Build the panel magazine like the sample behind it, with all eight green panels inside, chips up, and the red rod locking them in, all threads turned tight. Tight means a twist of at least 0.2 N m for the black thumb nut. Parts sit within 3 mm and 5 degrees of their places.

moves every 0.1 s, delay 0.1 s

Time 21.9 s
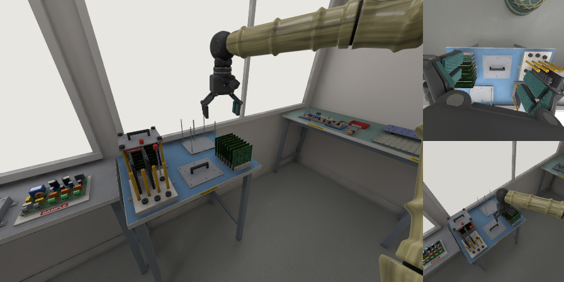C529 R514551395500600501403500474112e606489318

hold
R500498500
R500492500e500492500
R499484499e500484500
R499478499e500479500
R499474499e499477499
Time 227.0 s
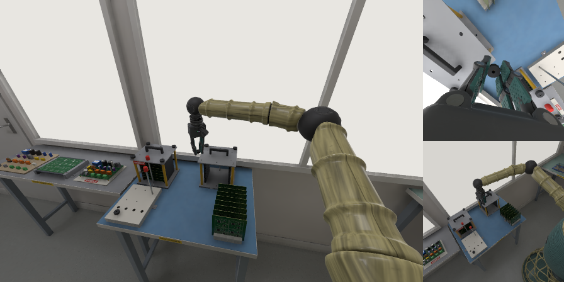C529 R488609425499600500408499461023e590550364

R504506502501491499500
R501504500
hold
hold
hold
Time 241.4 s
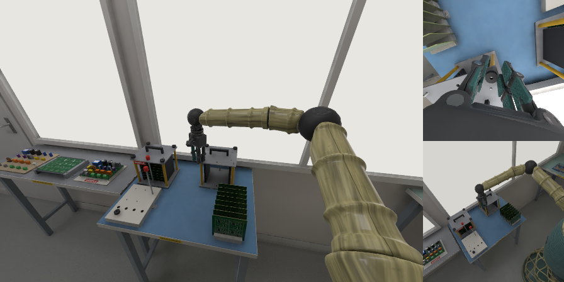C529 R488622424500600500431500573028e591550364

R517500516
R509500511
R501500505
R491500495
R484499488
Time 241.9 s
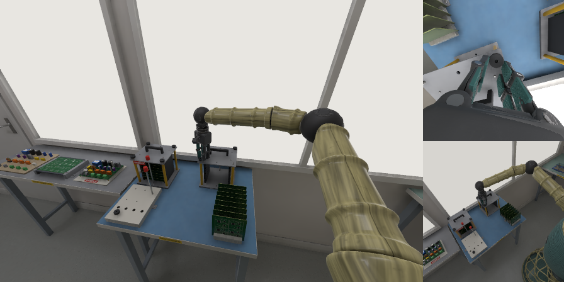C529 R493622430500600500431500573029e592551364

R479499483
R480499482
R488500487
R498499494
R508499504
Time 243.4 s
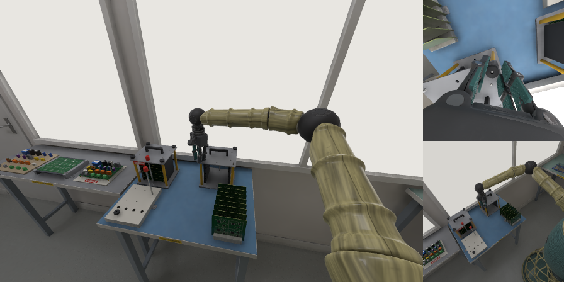C529 R488622425500600500431500573029e591551364

R498499494
R508500505
R513500513
R509500511
hold
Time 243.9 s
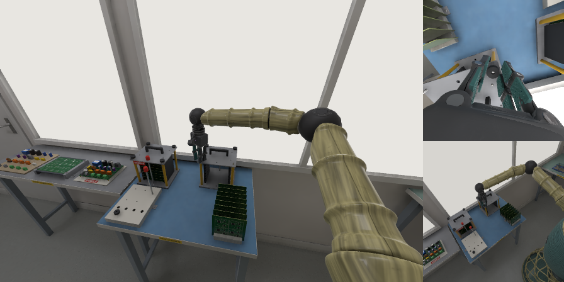C529 R490622426500600500431500573028e591551364

hold
R500499499
hold
hold
hold
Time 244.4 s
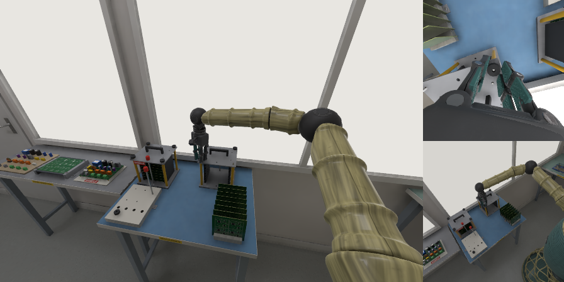C529 R490622426500600500431500573028e591551364

hold
R499500499
hold
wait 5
R499500500500500500505
hold
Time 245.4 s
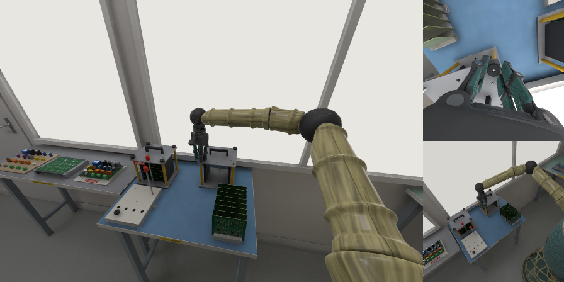C529 R490622426500600500431500573028e592551364

hold
R500499500
R500499500500488500500
R500500499500468500500
R500500499500453500500
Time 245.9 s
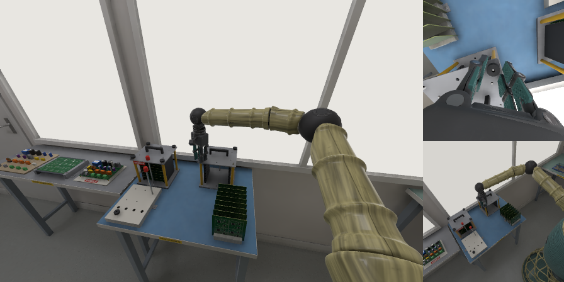C529 R490622426500600500427500568033e591551364

R500500500500448500500
R500500500500447500500
R499500500500448500500
R499500500500448500467
R500500500500461500500e502509501
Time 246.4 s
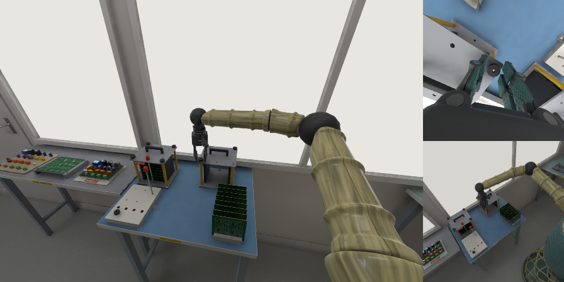C529 R490622426500600500402500482033e592555365

R500500499500481500500
hold
hold
R500500500500514500500
R500500500500534500500
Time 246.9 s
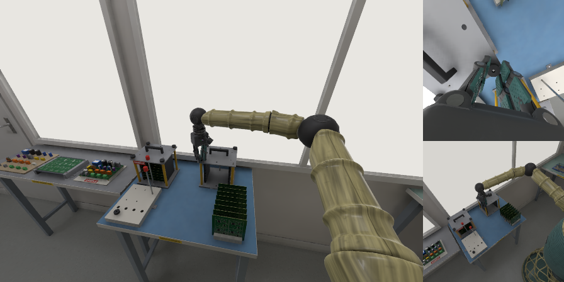C529 R490622426500600500414500449022e593557365

R500500500500548500500
R500500500500551500500
R500500500500551500500
R500500500500551499500
R499500500500552499500
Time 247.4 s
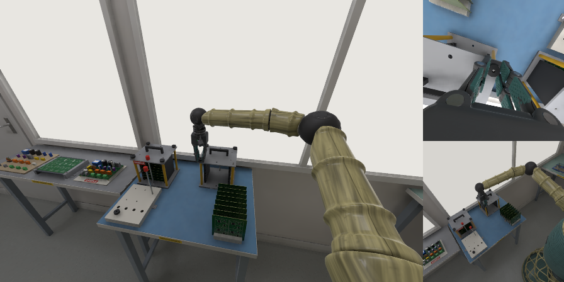C529 R490622426500600500403500526022e592553364

R499500500500552499500e498494499
R499500500500552500500
R499500500500551500500
R499500500500551500500
R499500500500552499500
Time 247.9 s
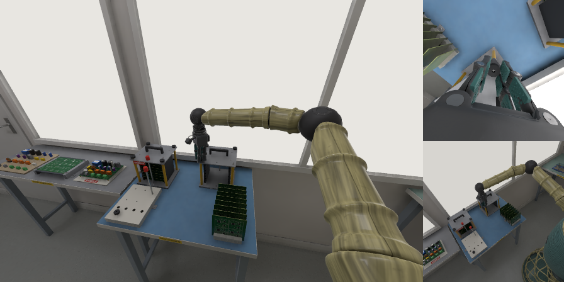C529 R490622426500600500466500594022e591549364

R499500500500552499500
R499500500500552500500
R499500500500552500500
R499500500500552500500
R499500500500553500500e497491498
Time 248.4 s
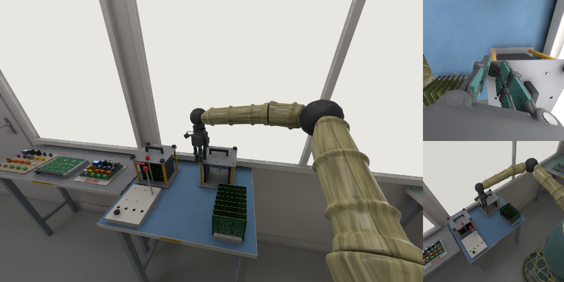C529 R490622426500600500557500582022e589543362

R499500500500554499500
R499500500500554499500
R499500500501554499500
R500500500501554499500
R500500500500554499500
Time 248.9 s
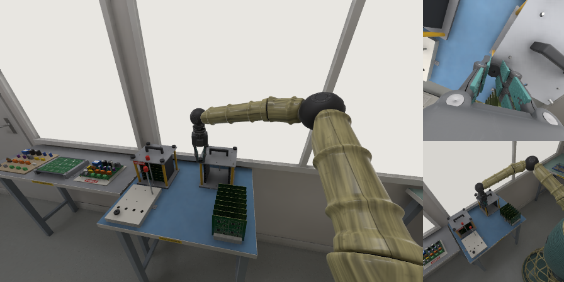C529 R490622426500600500600500497022e586537361

R500500500500554499500
R500500500500552499500
R500500500500536500500
R500500500500516500500
hold
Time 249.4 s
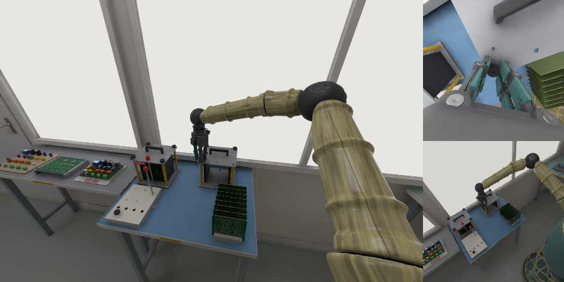C529 R490622426500600500561500421023e583530359

hold
R500500500500517500500e498498499
R500500500500531499500
R500500500501524499500
R500500500501510500500
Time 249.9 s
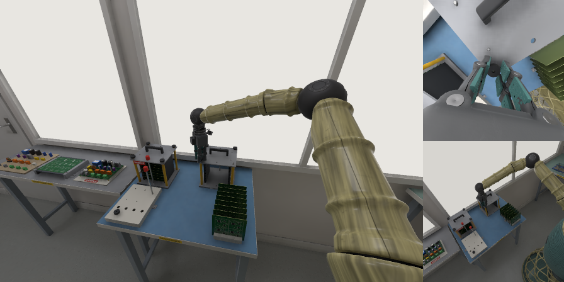C529 R490622426500600500540500408023e581528358

R500500500500503500500
hold
hold
R500500500500501500511
hold
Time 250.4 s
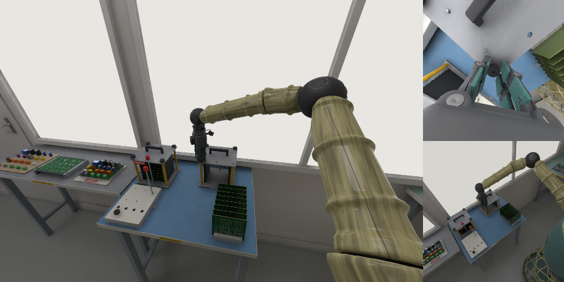C529 R490622426500600500532500405023e581527358

hold
hold
R499498499
R499491499
R497483499500499500500
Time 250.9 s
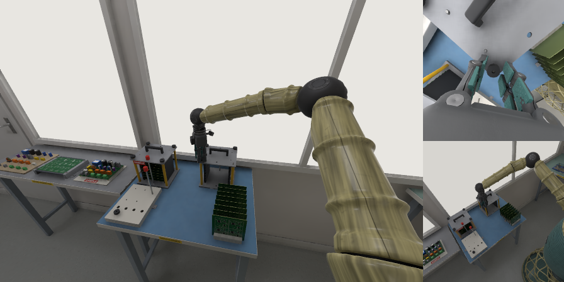C529 R490622426500600500531500405034e581527358

R492477496500495500500
R483476491500489500510
R467484483500478500500
R453495475500468500500
R445502471500463500500
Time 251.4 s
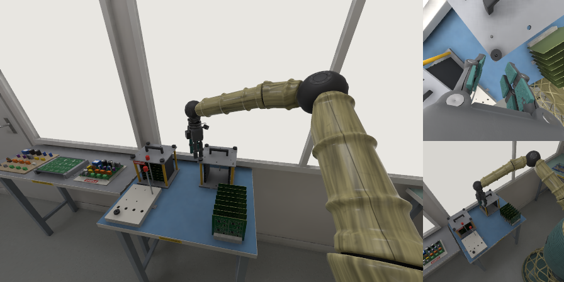C529 R482612423500600500548501412044e577524357

R444502470500461500500
R444501469500460500500
R444501469500461500500
R443501469500461501500
R443502469499461501500e462515507
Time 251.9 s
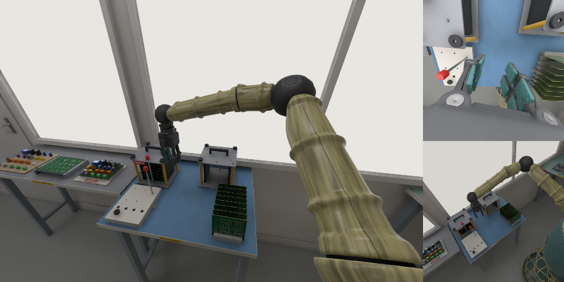C529 R453613407500600501594500465044e559527361

R444501470499461501500
R444502470500461500500
R443502469500461501500
R444501469500461501500
R445501470500461501500
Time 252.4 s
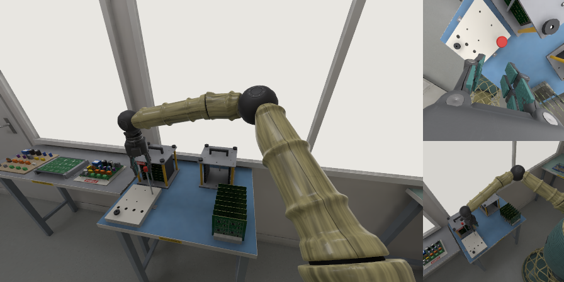C529 R422614391500600500593500537044e536534362

R445502471500462501500
R448506472500464501500
R454512475500468501500
R469525483500478500500
R485537491500488500500
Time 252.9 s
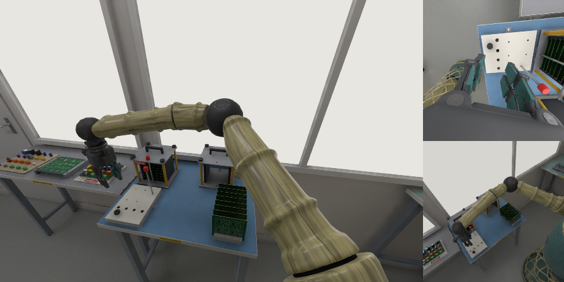C529 R394617376500600499549500587044e512543359

R495544497
R499545499
R500545499
R501545500501500501500
R501545500
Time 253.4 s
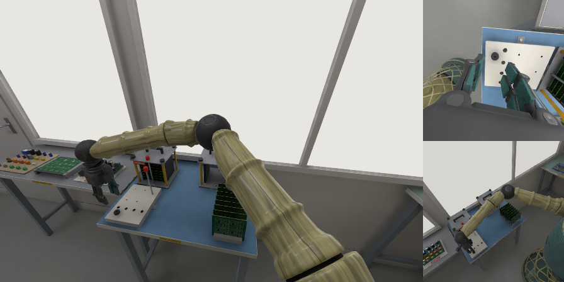C529 R389639374501600499539500592044e505556360

R501542500
R501533500
R500522500
R500511500
hold
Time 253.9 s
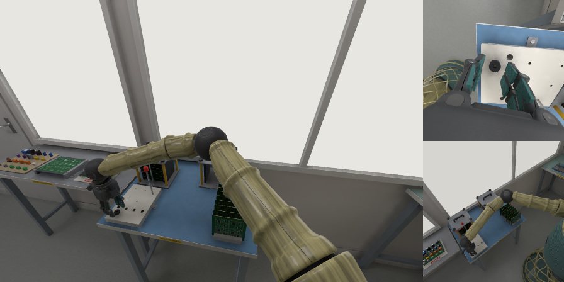C529 R390659374500600500539500592044e504566361

hold
R500499499
hold
hold
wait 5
R500504502
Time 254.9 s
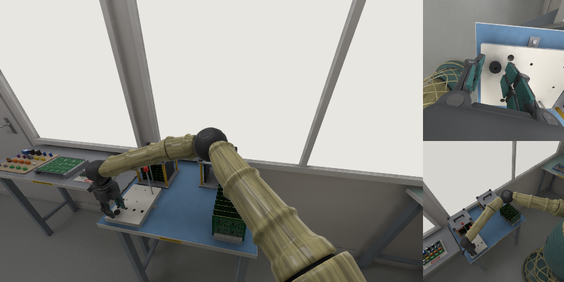C529 R390660374500600500539500592044e504567361

R500509503
R499511503
R499510501
hold
hold
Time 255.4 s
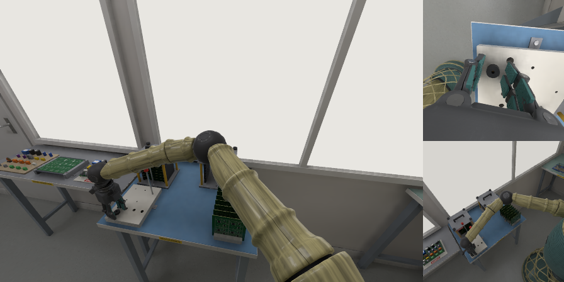C529 R389664375500600500539500592044e503569361

hold
R500500500500500500460
R500500500500500500460
R500500500500500500460
R500500499500500500472
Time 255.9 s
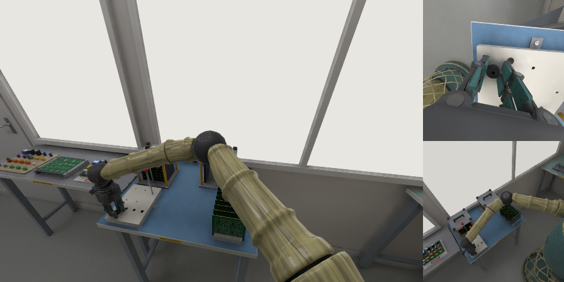C529 R389664375500600500539500592023e503569361

hold
R500500500
hold
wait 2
R501491500
R504483501500498500500
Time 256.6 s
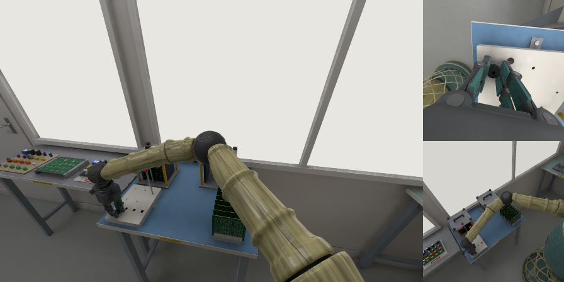C529 R389664375500600500539500592022e503570361

R515476504500492500500
R528475509500486500500
R543476515499480500500
R554479517499474500500
R558480518500472500500
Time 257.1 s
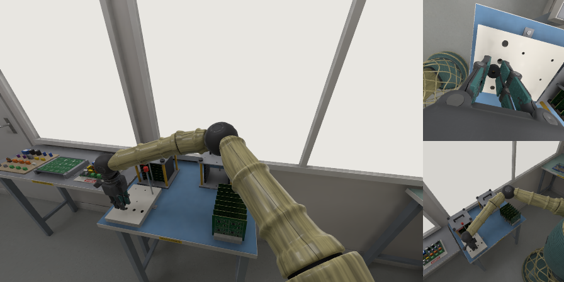C529 R401653378499600500521500598022e516562365

R558481518500471499500
R558481517499471499500
R558481518499471499500
R559481518500471499500
R559481519500471499500
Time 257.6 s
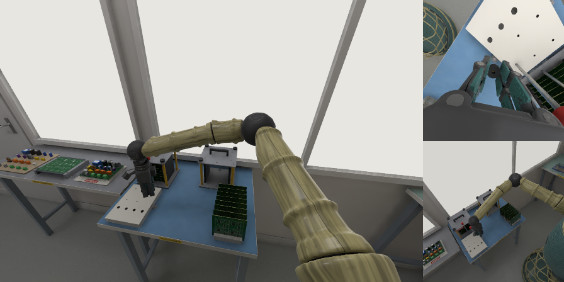C529 R431643387499600500468500595022e547556370

R559481518500472499500
R558481518499471499500
R557481518499471500500e554501493
R558481519500471500500e554502491
R558481518500471499500e553500488
